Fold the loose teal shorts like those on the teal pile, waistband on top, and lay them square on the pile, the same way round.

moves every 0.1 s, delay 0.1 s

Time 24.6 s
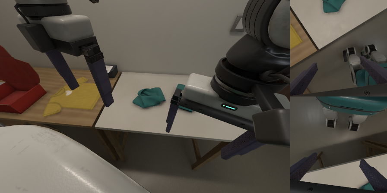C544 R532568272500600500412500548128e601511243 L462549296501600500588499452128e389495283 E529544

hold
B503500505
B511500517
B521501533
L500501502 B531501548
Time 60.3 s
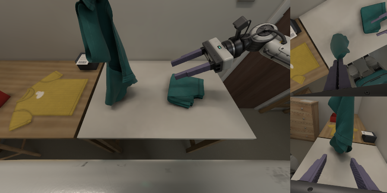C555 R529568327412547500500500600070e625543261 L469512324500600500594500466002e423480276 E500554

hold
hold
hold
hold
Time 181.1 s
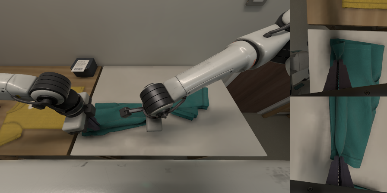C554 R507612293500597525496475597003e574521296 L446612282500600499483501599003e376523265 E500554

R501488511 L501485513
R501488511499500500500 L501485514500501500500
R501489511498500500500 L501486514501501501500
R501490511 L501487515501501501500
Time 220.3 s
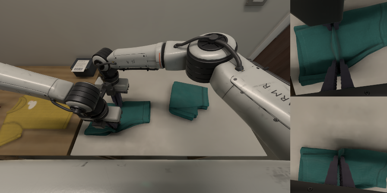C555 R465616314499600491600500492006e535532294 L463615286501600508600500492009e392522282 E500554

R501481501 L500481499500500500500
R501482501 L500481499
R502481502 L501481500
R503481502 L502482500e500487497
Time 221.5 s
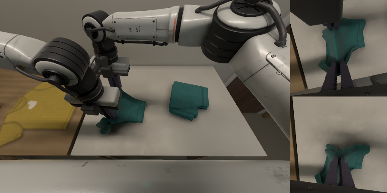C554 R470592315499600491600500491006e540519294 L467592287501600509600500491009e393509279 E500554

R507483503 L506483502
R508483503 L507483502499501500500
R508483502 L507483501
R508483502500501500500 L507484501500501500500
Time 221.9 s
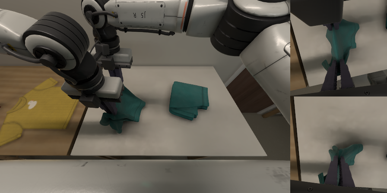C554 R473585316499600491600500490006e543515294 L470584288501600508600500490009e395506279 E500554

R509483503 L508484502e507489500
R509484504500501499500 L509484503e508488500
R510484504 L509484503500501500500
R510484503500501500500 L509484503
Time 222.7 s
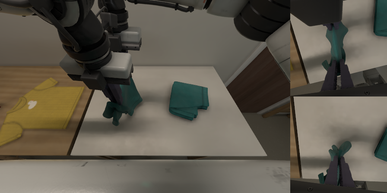C554 R481571318499600491599500488006e550508294 L478570291501600508599500488009e402498280 E500554

R507491502 L506491501
L502497500
hold
hold
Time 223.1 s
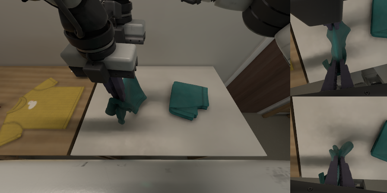C554 R484568319499600491599500488006e552506293 L480567291501600508599500488009e404497280 E500554

hold
hold
hold
hold
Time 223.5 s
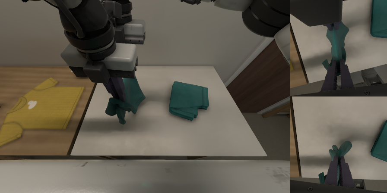C554 R484568319500600491599499488006e552506293 L480567291501600508599500488009e404497280 E500554

hold
hold
hold
hold
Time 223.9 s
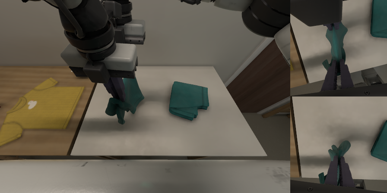C554 R484568319500600491599499488006e552506293 L480567291501600508599500488009e404497280 E500554

hold
hold
hold
hold
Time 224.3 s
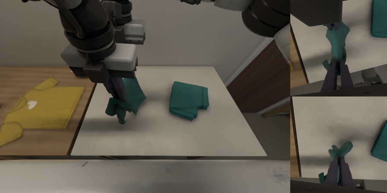C554 R484568319500600491599499488006e552506293 L480567291501600508599500488009e404497280 E500554

hold
hold
hold
hold
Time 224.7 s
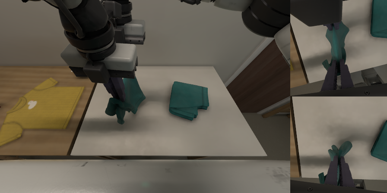C554 R484568319500600491599499488006e552506293 L480567291501600508599500488009e404497280 E500554

hold
hold
hold
hold
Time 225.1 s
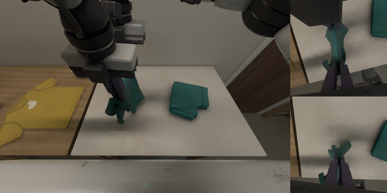C554 R484568319500600491599499488006e552506293 L480567291501600508599500488009e404497280 E500554

hold
hold
hold
hold
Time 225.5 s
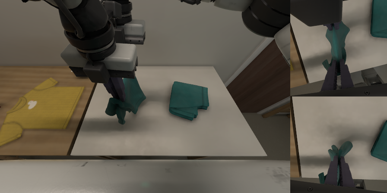C554 R484568319500600491599499488006e552506293 L480567291501600508599500488009e404497280 E500554

hold
hold
hold
hold
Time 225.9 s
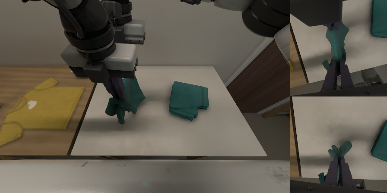C554 R484568319500600491599499488006e552506293 L480567291501600508599500488009e404497280 E500554

hold
hold
hold
hold
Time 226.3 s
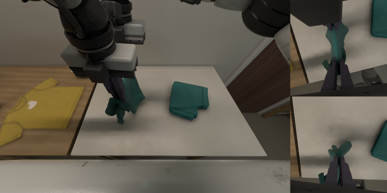C554 R484568319500600491599499488006e552506293 L480567291501600508599500488009e404497280 E500554

hold
hold
hold
hold
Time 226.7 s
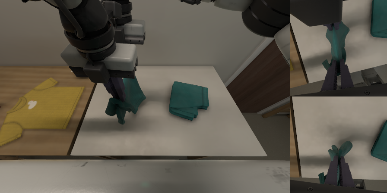C554 R484568319500600491599499488006e552506293 L480567291501600508599500488009e404497280 E500554

hold
hold
hold
hold
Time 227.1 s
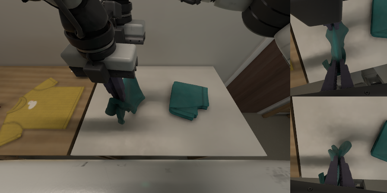C554 R484568319500600491599499488006e552506293 L480567291501600508599500488009e404497280 E500554

hold
hold
hold
hold
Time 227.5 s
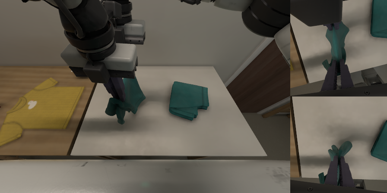C554 R484568319500600491599499488006e552506293 L480567291501600508599500488009e404497280 E500554

hold
hold
hold
hold
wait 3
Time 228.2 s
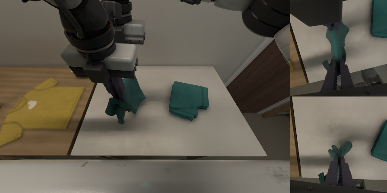C554 R484568319500600491599499488006e552506293 L480567291501600508599500488009e404497280 E500554

hold
hold
hold
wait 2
R511497501500501498500 L510498500500501497500
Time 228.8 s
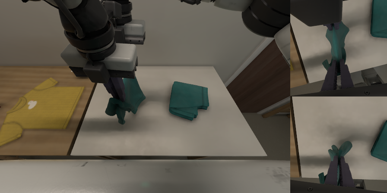C554 R484568319500600491599499488006e552506293 L480567291501600508599500488009e404497280 E500554

R522495501500501495500 L521496500500502495500
R528495501499501494500 L526495501499502494500e512498505
R528495501499501494500 L527496501498502494500
R527495502499501494500 L526496501499501494500
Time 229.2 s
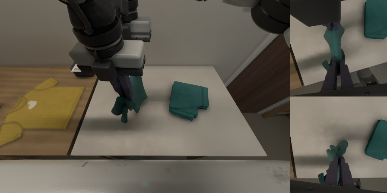C554 R491566319505599490599494487006e555505293 L487566292507599508599494486009e407496282 E500554

R527495502499501494500 L525496500499501493500
R527495501499501494500 L525495500499502493500
R527496501499501493500 L526496500499502494500
R527496501499501493500e508492497 L526497501499502494500
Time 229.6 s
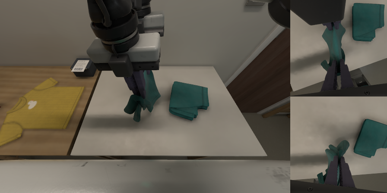C554 R503564319513599489598486485006e561503293 L498564292516598506598485484009e412497285 E500554

R527496502499501493500e508488494 L526497501499502494500
R527496501499501494500e507486493 L525496501499501493500
R526497501499501494500e507487493 L525497500499501493500
R527497501499501494500e506486493 L525497500499502494500
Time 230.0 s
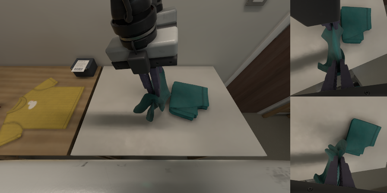C554 R514563320522597487596476484006e564499290 L509563292525597504595476482009e417499287 E500554

R527497501499501493500e506489494 L526498500499502494500
R527497501500501493500e505490494 L526498500499502494500
R526498502500501494500e505490494 L525498501499502494500
R526498502499501494500e505492495 L525498501499502493500
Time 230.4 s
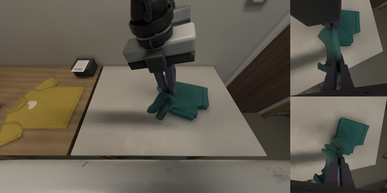C554 R526562320530594485593468483006e568494288 L521562293533594502593468480009e423500290 E500554

R527498501499501494500 L526499500499501493500
R527499501499501494500 L526499500499501494500
R528500501499501494500 L527499500499502495500
R529500501499501494500 L528500500499502495500e518503503
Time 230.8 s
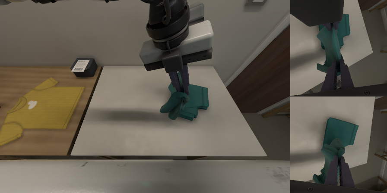C554 R539562320538591483589459482006e573492286 L533561293543590499588458479009e430504293 E500554

R531499502499501495500 L529500501499501495500
R532499502499501495500 L530500501499501495500
R532500501499501495500 L532500501499502495500
R533500501499501495500 L532500500499502495500
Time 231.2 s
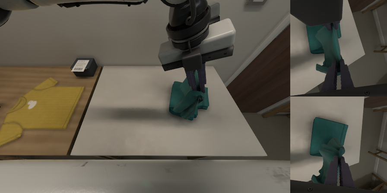C554 R551561321544588481586453482006e577492285 L544561294548588497585453478008e436505294 E500554

R533500502499501494500 L532500501499501495500
R532501501499500494500 L531501501499501495500
R532501501499500495500 L530501500499502495500
R531501501499501495500e510499496 L529501500499502494500
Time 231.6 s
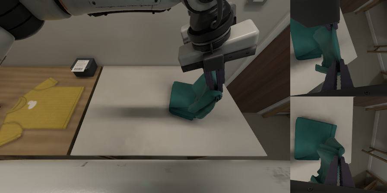C554 R565562321550584479582446482006e584493283 L558561294554584495581446477008e446509295 E500554

R529502501499501495500 L529501500499501494500
R526502502499501495500 L526502500499501495500
R524502501499501495500 L524502500499502495500
R522502501499501494500 L521502500499502495500
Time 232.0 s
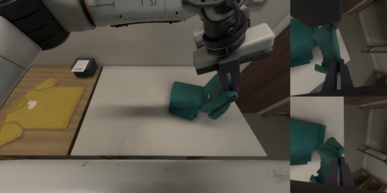C554 R578563321555580476578441482006e588493281 L570562294560580492577440477008e455513295 E500554

R518502500499500494500 L518502499499501495500
R514502500499500495500 L514503499499501495500
R510503500499501495500 L510504499499501495500
R507507500 L507507499
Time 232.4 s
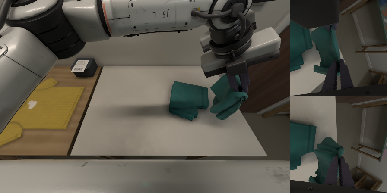C554 R586564321560575474574435482006e590495281 L578563294565575490572434476008e459518295 E500554

R504512499500500498500 L504512498500501499500
R503518499 L503519498500501499500
R502525500 L502525499
R501529501 L501529499
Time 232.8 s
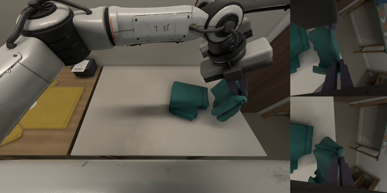C554 R588569321563573473571432482006e590497283 L581568294568573489569432476008e460522296 E500554

R501529500 L500529499e501511501
R501518500 L500519499
hold
hold
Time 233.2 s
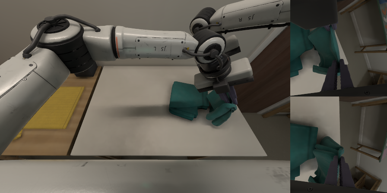C555 R589580321563573473571432482006e591502285 L581579294568572489569432476008e460527296 E500554

L499500499
hold
hold
hold
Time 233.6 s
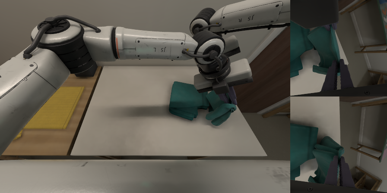C555 R589580321563573473571432482006e591502285 L581580294568573489569432476008e460527296 E500554

hold
hold
hold
hold
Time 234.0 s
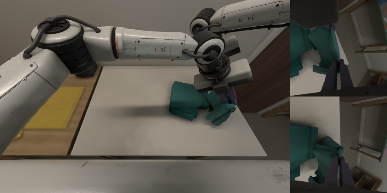C554 R589580321563573473571432482006e591502285 L581580294568573489569432476008e460527296 E500554

hold
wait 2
R501500500 L501500499
R507500499499500498500 L507501497499500499500
R514501497499500497500 L513502496499500498500
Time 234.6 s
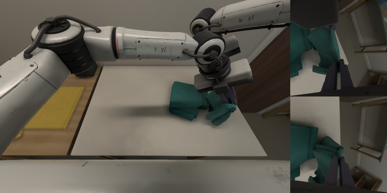C554 R589580321563573473571432482006e591502285 L582580294568572489569432476008e460527296 E500554

R515503497499499497500 L514504496499500498500
R512504497499499497500 L512505495499501498500
R507506498 L507507497499501498500
R503508500500500498500 L503509498499500498500
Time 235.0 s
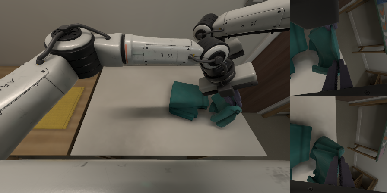C554 R595582319566570473569429484006e593503284 L587581292570570487567429477007e464530295 E500554

R500511501 L500512499
R498513501 L498514499
R497512501 L496512499
R496508501 L496508499
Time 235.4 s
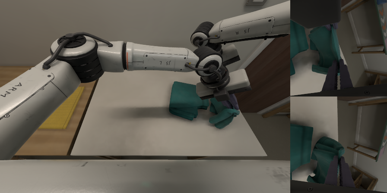C555 R595586319567569472568428484006e592505286 L587587292571569487566428478007e464533295 E500554

R493504501 L494505500
R491502502500500500500 L491504501500501501500
R489502503 L488502502
R487502504 L487501502500500501500
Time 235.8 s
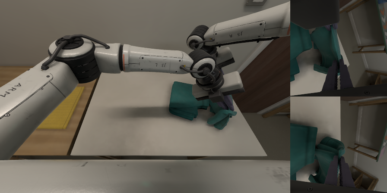C554 R592588320567569472568428484006e590507287 L584589293571570487566429477007e462535296 E500554

R486501504 L486501503
R486500504500500501500 L485501503
R485500505 L485501504
R485501506 L485501504
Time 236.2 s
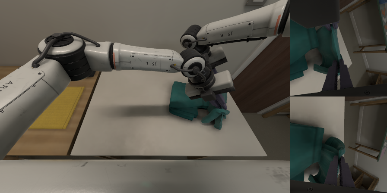C554 R586589321566570472568429484006e586508289 L578589294570570488567429477007e456534297 E500554

R485501506 L486501504500500501500
R486501505501500501500 L487502504
R488502505 L488502504500501502500
R489503506501500501500 L488503505500501502500
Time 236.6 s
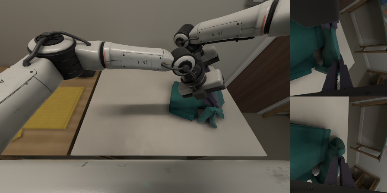C554 R579590324565571472569430483006e581510292 L571590297569571488568430477007e450534298 E500554

R488503507501500502500 L489503506500500502500
R488503507 L489504506500500502500
R490504507501499502500 L489504506500500502500
R490504507 L489504506500500502500
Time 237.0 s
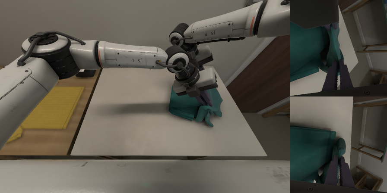C554 R575591326563572473571432483006e578511293 L567591299568573488569432477007e447534298 E500554

R490504508501500502500 L489504507501500502500
R489504508 L489505507501500502500
R489504508501500502500 L490505507500500502500
R490505507501500502500 L490504506500500503500
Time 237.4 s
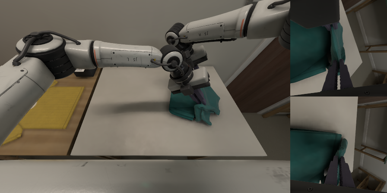C555 R570593330561575474573434482006e574514295 L562593303565575489571434476007e444535299 E500554

R490505507501500502500 L490504506501500503500
R490505507501500503500 L490505507501501503500
R490505508501500503500 L489506507
R490506508501500502500 L490506507500500502500
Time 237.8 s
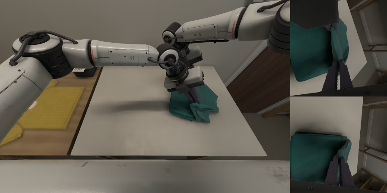C554 R566595332558577474575437481006e571516296 L558595306563577489574437475007e443534299 E500554

R490506508501500502500 L490506507501500503500
R491505508501500502500 L491505507501500503500
R494503505 L494503504
L498502501
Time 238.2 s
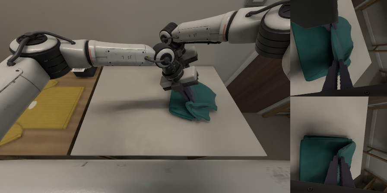C554 R562598335556579475577439480006e568518297 L554597309560579490576440475007e441535299 E500554

Le500495500
R501500500500500501500
hold
hold
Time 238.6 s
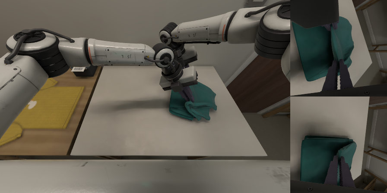C554 R562598335555579475577440480006e568519297 L554598309560579490576440475007e441533299 E500554

hold
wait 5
R496502503 L497502502
R493504506 L493504505
R492504507 L491505506
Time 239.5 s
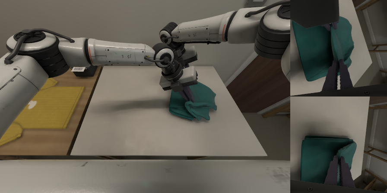C554 R561598336555579475578440480006e567519297 L553598309560579491576440475007e440533299 E500554

R492504506 L492504505
R492505505501499500500 L492505504
R491505505 L492505504500499501500
R491506505 L492506504
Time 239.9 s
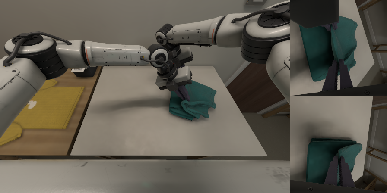C554 R557600339556579476578440481006e561523298 L549600312560580491576440475007e437535299 E500554

R492506505 L492506504500500500500
R492506505 L491506504
R492506504 L491506504
R492506504 L492506503
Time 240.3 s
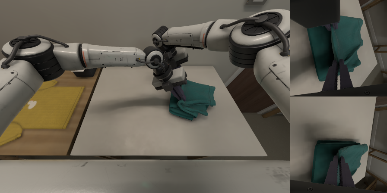C555 R554602340555580476578440481006e557526298 L546602314560580491576440475007e435536299 E500554

R492505504 L493506503
R495504502 L495504501
L498502500
hold
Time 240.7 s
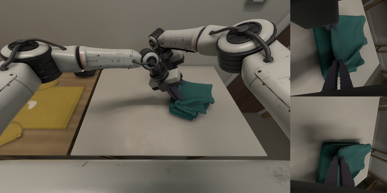C555 R551605341556579476578440481006e553529298 L544604315560579491576440475007e432538298 E500554

hold
R499500501 L498500500
R497500502 L496501500
R496501502500501500500 L496501500
